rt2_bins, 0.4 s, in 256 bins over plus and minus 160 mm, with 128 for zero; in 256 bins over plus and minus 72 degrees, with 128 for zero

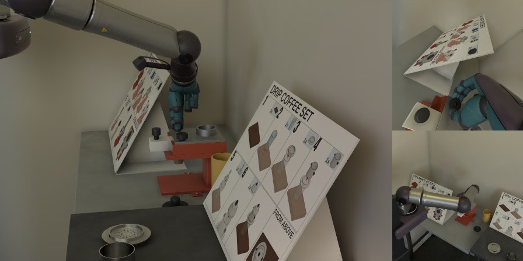R 531 -64 108, 0 -1 -100, 1 100 -1, 19, tips 15 29 124, 24 62 125, 6 63 125, -10 40 61, -21 39 55. Base. Camera 475 -1520 509, 7 96 -28, 100 -7 -1

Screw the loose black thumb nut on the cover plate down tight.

0 128 129 127 128 128 66 246 128 128 127 128 127 127 128 127 127 128 129 125 128 129 126 128 128 128
